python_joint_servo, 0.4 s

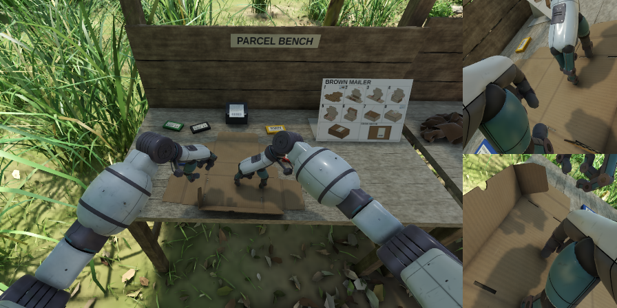R joints 44 27 -44 78 74 -70 -59, 665 -75 22, 0 1 -100, 9 100 1, 49, tips 23 11 153, 21 106 155, 9 54 91. L joints 30 28 -27 102 46 -68 -15, 654 111 105, 5 -6 -100, -71 70 -8, 16, tips 24 -32 133, 26 -84 135, 8 -54 93. Torso joints 564. Base. Head 0 46. Camera 110 1 766, 70 0 -71, 0 -100 0
right.servo_j([0.771, 0.466, -0.771, 1.369, 1.285, -1.223, -1.027])
right.gripper.move(0.049)
right.move_thumb(0.023, 0.011, 0.153)
right.move_index(0.021, 0.106, 0.155)
right.move_middle(0.009, 0.054, 0.091)
left.servo_j([0.523, 0.486, -0.467, 1.779, 0.802, -1.183, -0.255])
left.gripper.move(0.016)
left.move_thumb(0.024, -0.032, 0.133)
left.move_index(0.026, -0.084, 0.135)
left.move_middle(0.008, -0.054, 0.093)
torso.move(0.564)
base.move(0.000, 0.000, 0.000)
head.move(0.000, 0.799)

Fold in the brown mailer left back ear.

right.servo_j([0.764, 0.460, -0.770, 1.345, 1.294, -1.212, -1.059])
right.gripper.move(0.048)
right.move_thumb(0.022, 0.012, 0.153)
right.move_index(0.022, 0.105, 0.155)
right.move_middle(0.009, 0.054, 0.090)
left.servo_j([0.724, 0.463, -0.509, 1.340, 1.283, -1.225, -0.985])
left.gripper.move(0.017)
torso.move(0.563)
head.move(-0.002, 0.799)
